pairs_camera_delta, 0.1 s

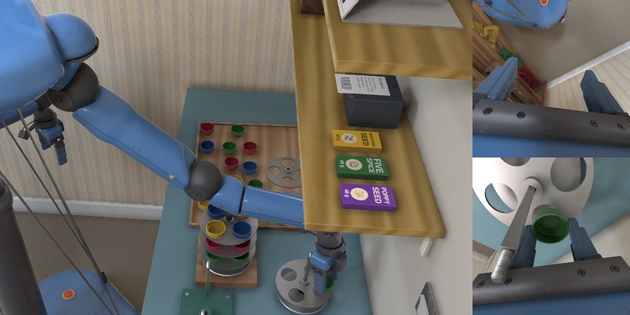R 236 325 1412, 4 81 59, 64 -47 60, 49. L -603 -15 1781, -4 75 66, -70 -49 52, 94. Base. Camera 2085, 5 -76 -65

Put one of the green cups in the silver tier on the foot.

R: position x=-3 y=+7 z=+4 rotation rx=-0.1 ry=+0.1 rz=+0.2 grip=-7 | L: position x=+0 y=+0 z=+0 | base forward=+0 left=+0 turn_left=+0.0
